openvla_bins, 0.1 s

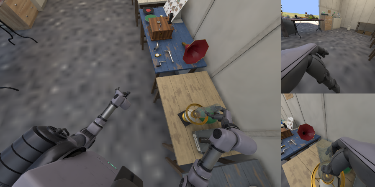R 435 108 589, -32 -18 93, 86 -48 20, 37, tips 16 21 124, 23 74 125, 5 72 125, -12 43 56, -28 40 51. L -163 -24 901, 25 -25 94, 91 40 -13, 96, tips 15 12 123, 26 -105 124, 5 -106 125, -16 -106 122, -40 -102 103. Base. Camera 1597, 0 -39 -92

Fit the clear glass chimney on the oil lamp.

128 129 130 128 128 128 58 128 128 128 128 128 128 128 128 128 128 128 128 128 128 128 128 128 128 128 128 128 255 128 128 128 128 128 128 128 128 128 128 128 128 128 128 128 128 128 128
